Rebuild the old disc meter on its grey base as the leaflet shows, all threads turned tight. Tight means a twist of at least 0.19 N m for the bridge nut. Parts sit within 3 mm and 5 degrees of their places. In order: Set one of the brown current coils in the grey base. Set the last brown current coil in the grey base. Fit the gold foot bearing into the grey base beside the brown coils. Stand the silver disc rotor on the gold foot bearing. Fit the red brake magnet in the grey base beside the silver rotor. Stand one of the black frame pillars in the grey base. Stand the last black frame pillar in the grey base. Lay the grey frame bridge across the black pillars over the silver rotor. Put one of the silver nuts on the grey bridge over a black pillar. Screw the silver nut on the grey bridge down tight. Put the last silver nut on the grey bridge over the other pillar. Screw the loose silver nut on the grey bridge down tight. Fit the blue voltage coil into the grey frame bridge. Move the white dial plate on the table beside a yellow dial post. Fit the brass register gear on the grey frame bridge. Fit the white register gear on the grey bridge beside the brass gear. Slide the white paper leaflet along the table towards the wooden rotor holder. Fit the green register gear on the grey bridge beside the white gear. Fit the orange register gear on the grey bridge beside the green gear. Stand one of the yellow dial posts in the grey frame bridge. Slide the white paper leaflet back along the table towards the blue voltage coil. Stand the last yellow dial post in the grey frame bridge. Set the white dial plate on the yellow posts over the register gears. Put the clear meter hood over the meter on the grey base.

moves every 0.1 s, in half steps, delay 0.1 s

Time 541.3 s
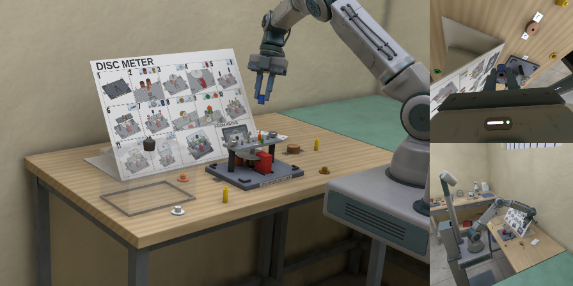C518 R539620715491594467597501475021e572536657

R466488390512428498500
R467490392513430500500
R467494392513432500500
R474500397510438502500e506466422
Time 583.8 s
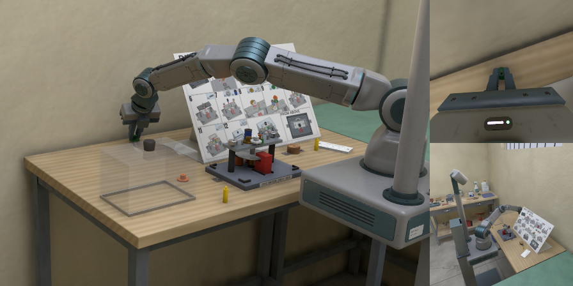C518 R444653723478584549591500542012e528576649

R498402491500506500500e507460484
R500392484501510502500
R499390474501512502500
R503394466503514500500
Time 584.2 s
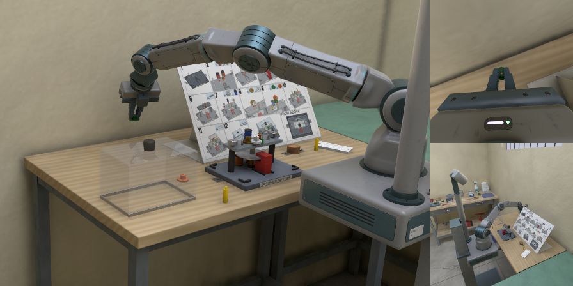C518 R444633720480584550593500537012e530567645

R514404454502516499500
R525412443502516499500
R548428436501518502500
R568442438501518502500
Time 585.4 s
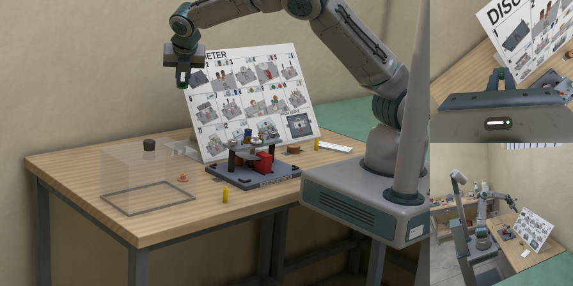C518 R488605690497583555600501504012e556529605

R610500463499518498500
R609502462499518498500
R607508460499518498500
R607512460499516498500
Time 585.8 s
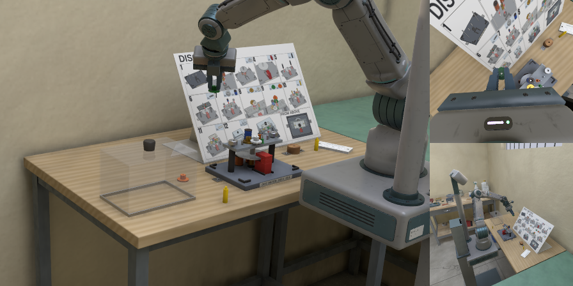C518 R510605682504584555600500492012e570521596

R606522458497516500500
R599532456497514500500
R583548459499512498500
R566562466500508500500
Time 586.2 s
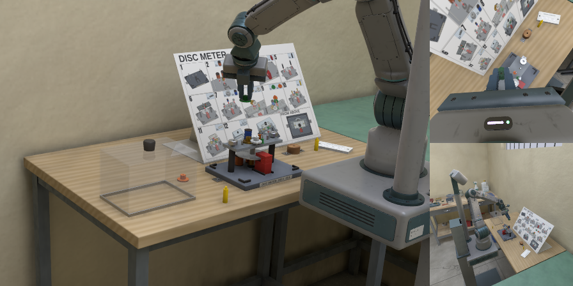C518 R531610673510585552598500481012e581518590

R542570478
R524568488500502500500
R510554497
R504536499
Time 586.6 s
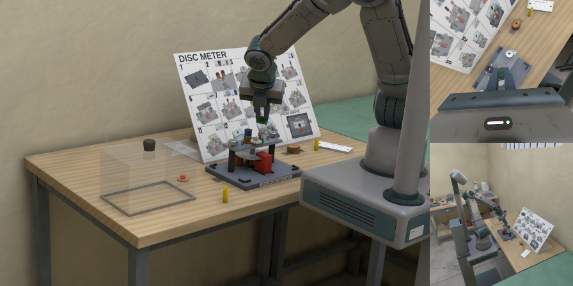C518 R539624669511584553598501479012e577522586

R502516499
R500504500
hold
hold
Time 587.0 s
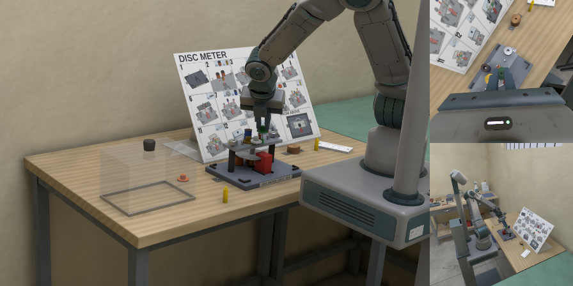C518 R539627669511584552598500478012e576523586

R500500500
R502504499
R503506500
R503508500
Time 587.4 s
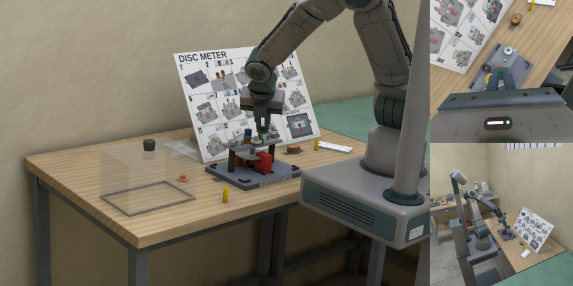C518 R539628669511585552598500479012e576523586

R501510502
R500512500
R500512500
R500510500
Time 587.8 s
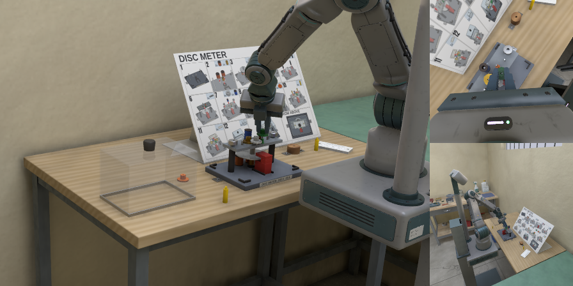C518 R539630669511584552598500478012e574524586

R500510500
R500512500
R500512500
hold
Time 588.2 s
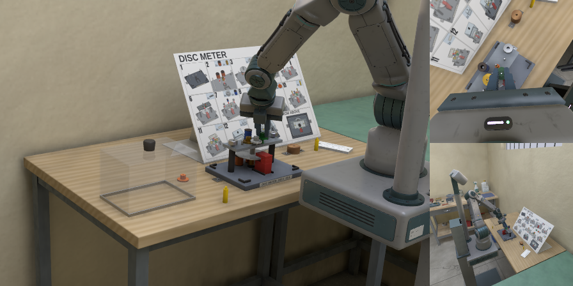C518 R539633669511584552598500479012e572525586

R500500500
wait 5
R500500500500500500507
hold
hold
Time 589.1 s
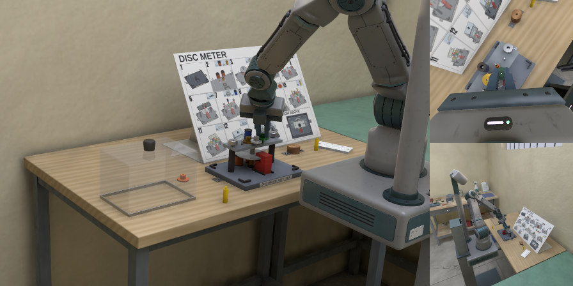C518 R539633669511584552598500479019e572525586

hold
hold
R500490500
R500476500499500498500
R495464497
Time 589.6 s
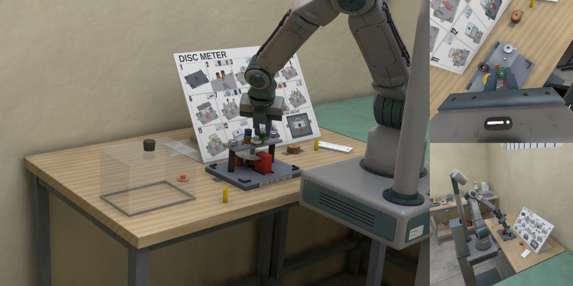C518 R539631669512585552598500479019e574524586

R485460494497500500500
R464468485491496502500
R445484478484494503500
R426500471475492505500
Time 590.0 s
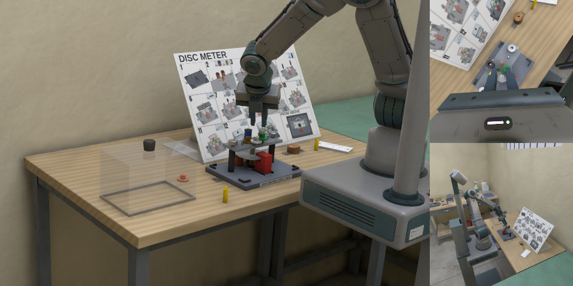C518 R533624666510588547598500481019e577520590

R417512465468490506500
R412520464465488505500
R412524464463488505512
R410526463463488505500
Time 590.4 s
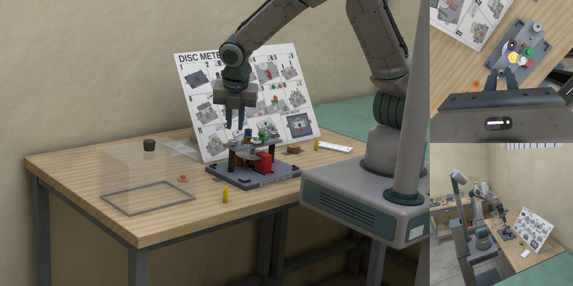C518 R515628659504596526599499488019e570519603

R412528464464488504500
R415534464464488504500
R417540465463488502500
R426552471463488502500e431550552
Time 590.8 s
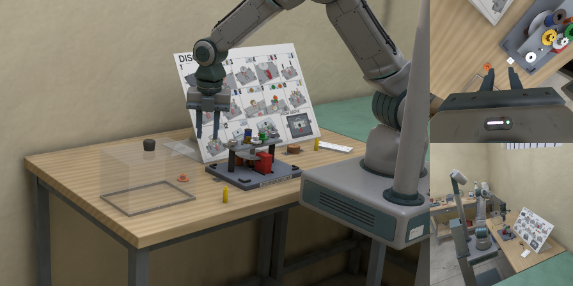C518 R497634651501600501600499497031e558524614

R437566474464488501500
R458574481472490500500
R475574489480494501500
R491562495490498501500
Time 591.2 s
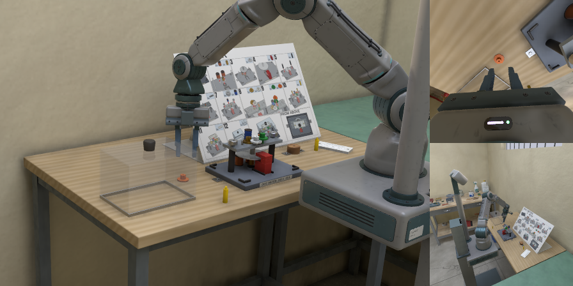C518 R487648647501598481600499504031e546535624

R499542498496500501500
R500522500
R501508502
hold
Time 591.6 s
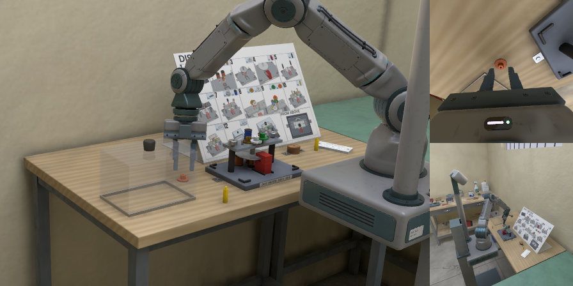C518 R487653647501598479600500504031e543539625

hold
R500512500
R500522500
R500526500
R499520498
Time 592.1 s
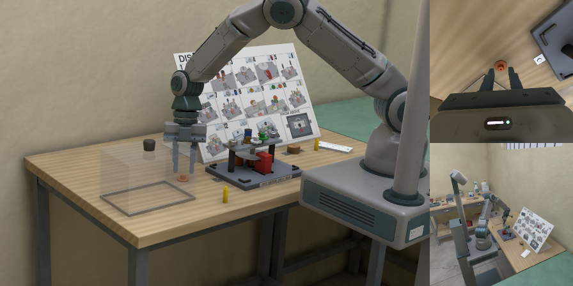C518 R487656647501598479600500504031e542540626

R502512499
hold
hold
hold
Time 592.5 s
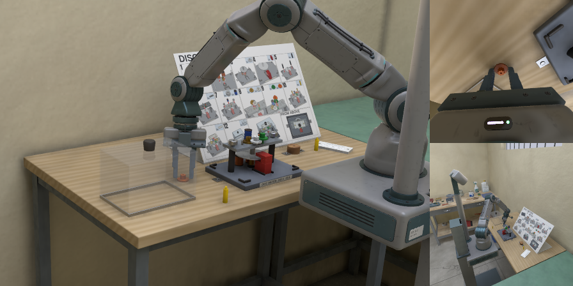C518 R487659647501598479600500504031e541541626

R500500500500500500478
hold
hold
hold
R500492500
